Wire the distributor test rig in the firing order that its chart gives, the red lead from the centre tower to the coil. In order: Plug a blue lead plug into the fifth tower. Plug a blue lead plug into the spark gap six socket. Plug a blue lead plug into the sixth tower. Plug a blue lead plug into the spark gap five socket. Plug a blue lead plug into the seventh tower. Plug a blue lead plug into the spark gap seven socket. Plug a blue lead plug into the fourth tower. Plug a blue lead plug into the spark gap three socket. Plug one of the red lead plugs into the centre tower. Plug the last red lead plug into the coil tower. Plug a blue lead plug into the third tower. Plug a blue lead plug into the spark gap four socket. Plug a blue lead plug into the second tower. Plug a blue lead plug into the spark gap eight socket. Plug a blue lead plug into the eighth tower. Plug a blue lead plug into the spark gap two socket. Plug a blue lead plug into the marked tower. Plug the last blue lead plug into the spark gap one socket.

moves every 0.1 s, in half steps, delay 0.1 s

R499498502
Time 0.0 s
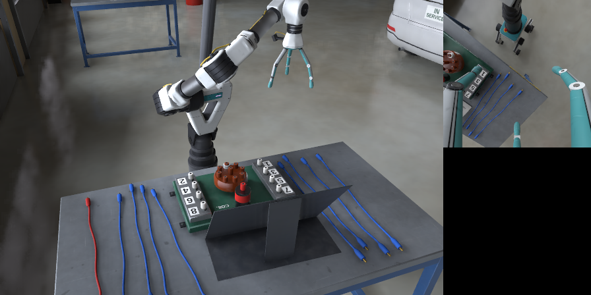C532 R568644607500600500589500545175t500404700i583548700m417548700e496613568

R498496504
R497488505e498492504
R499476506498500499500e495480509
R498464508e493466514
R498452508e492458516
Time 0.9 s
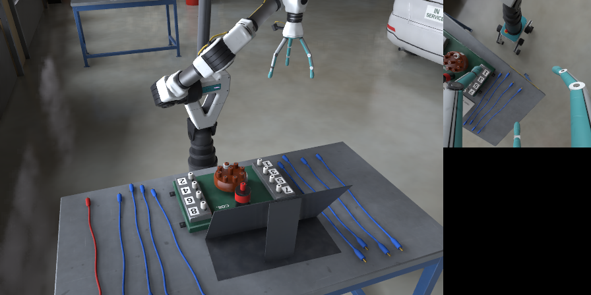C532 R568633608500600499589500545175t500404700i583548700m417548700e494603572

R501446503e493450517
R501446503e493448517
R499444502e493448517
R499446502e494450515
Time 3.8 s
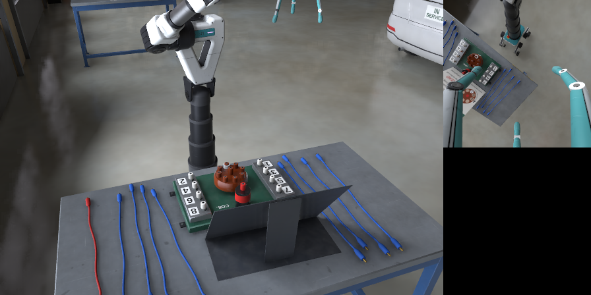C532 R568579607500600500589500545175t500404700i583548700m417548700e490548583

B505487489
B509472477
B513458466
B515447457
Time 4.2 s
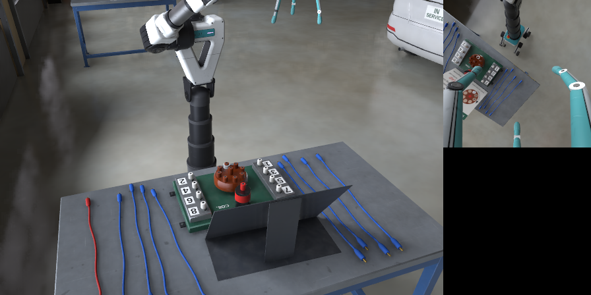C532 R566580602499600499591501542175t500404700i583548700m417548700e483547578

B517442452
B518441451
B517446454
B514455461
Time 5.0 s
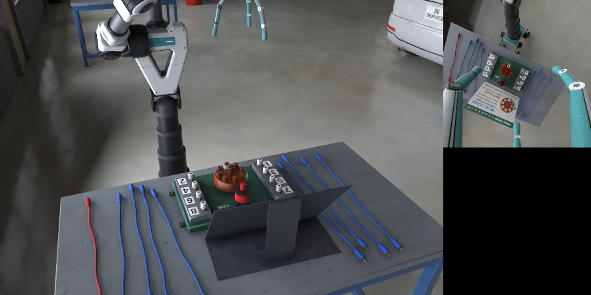C532 R514579554501600501598499521175t500404700i583548700m417548700e436548553

hold
hold
hold
hold
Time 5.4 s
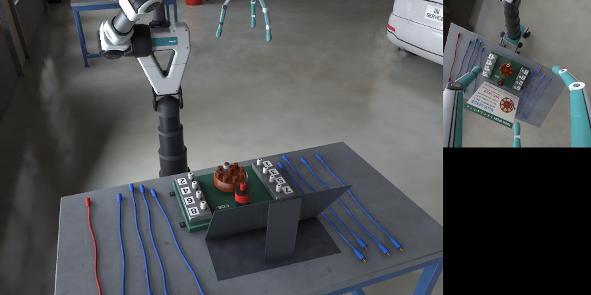C532 R518580556499600500598501521175t500404700i583548700m417548700e436548554

hold
hold
hold
hold
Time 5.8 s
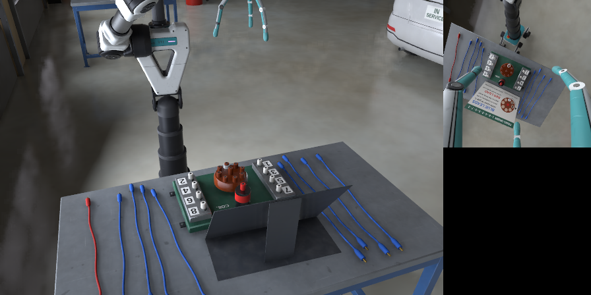C532 R515579555500600500598500521175t500404700i583548700m417548700e434547552

B500500500
R502500501
R500500496497504501500
R498502487494510499500
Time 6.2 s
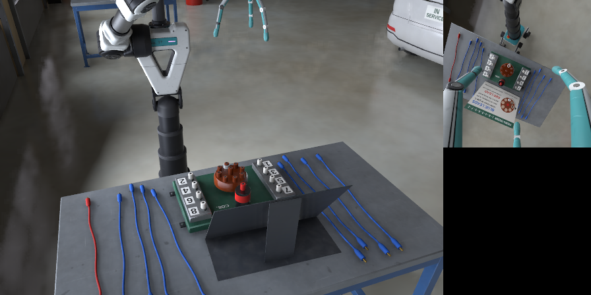C532 R516579555500600500598500521175t500404700i583548700m417548700e434547552

R500506475488516496500
R504508466484522492500
R515508458480524487500
R529508459481522481500
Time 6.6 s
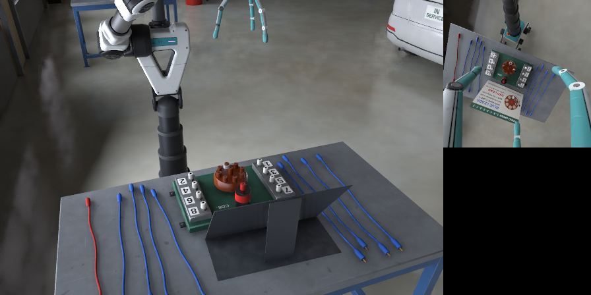C532 R516580550502600494599499512175t500404700i583548700m417548700e431547551

R541504461482518475500
R552502462483514468500
R559496461483512464500e475502482
R566492460481510458500e473500483
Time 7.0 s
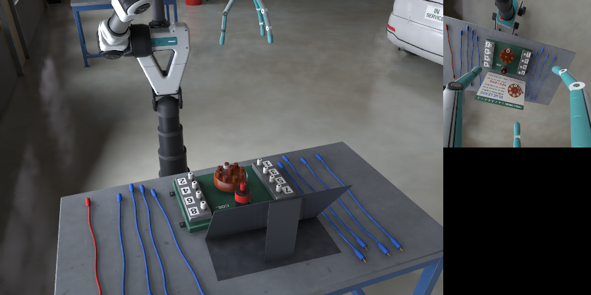C532 R522581543513598484599488503175t500404700i583548700m417548700e429548549

R571486461480508456500e470498484
R573482464480506453500e467502480
R575476465480502449500e465504477
R576470472481498447500e463504476
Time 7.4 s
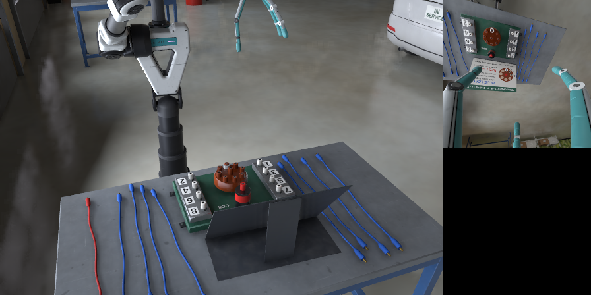C532 R535579535534590473594465500175t500404700i583548700m417548700e425547547

R577464482482492445500e460506477
R574460496482486445500e459506476
R572458513483480443500e457508475
R565458532484472444500e453510473
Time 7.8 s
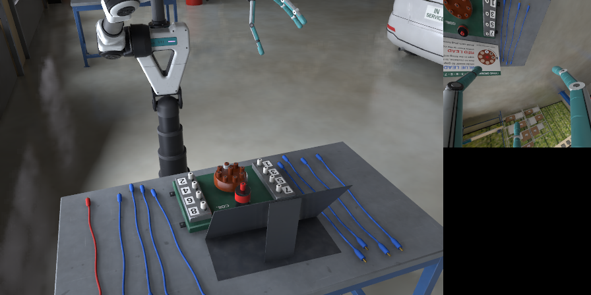C532 R549573531559573466579439507175t500404700i583548700m417548700e420548543

R555462554488466446500e452510475
R543470577490458450500e451512474
R530484588500456453500e451514474
R519504567522468459500e455518474
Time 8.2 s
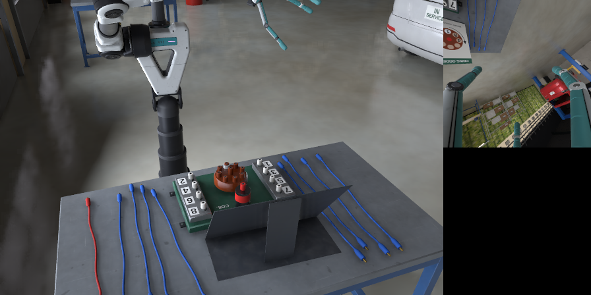C532 R561565537583548473555420524175t500404700i583548700m417548700e412549540

R510526524545486467500e463520476
R505540482561502475500e471522478
R501552460570510483500e475520480
R498558453573514487500e478520482
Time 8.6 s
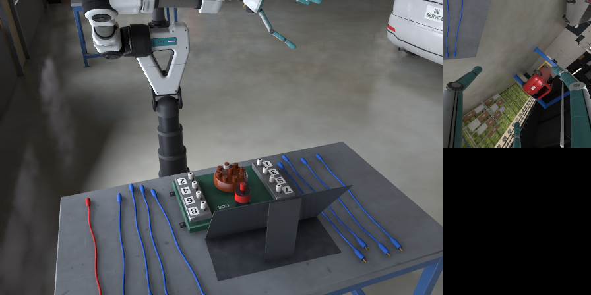C532 R564566545594533490534407513175t500404700i583548700m417548700e406551536

R494560452574512489500e478520482
R491544457558498488500e475530478
R489518469527474483500e474540473
R481502485495454479500e473548470
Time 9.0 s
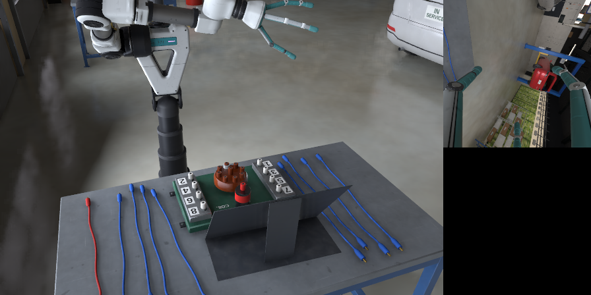C532 R563575537596529497527407474175t500404700i583548700m417548700e402554533

R466508496472444481500e472552467
R450534505461440488500e474554468
R434566506457440495500e473556470
R418600502457440504500e474556473
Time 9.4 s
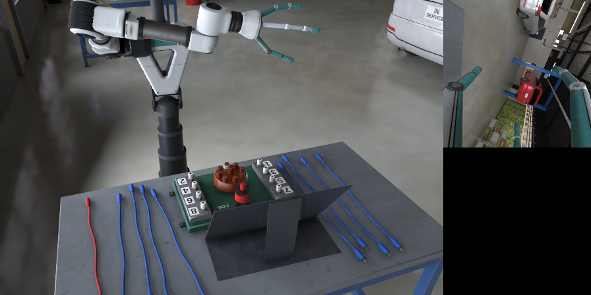C532 R557577537595520524522403492175t500404700i583548700m417548700e396564527

R403630496459440514500e475556475
R388650490461442522500e476558476
R375668484463444530500e479554480
R361676476467446537500e480552483
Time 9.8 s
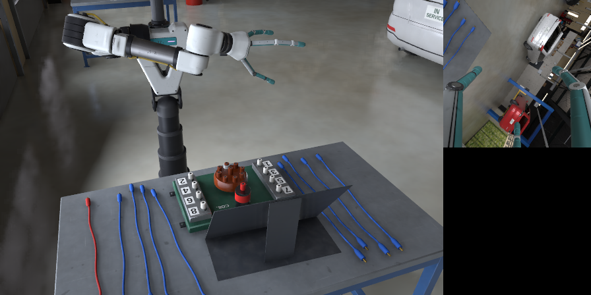C532 R542596538584532545526405519175t500404700i583548700m417548700e393571524

R349680470470450543500e481546485
R339676462475452548500e484544487
R330670458479456552500e486544488
R325658455484460555500e488546489
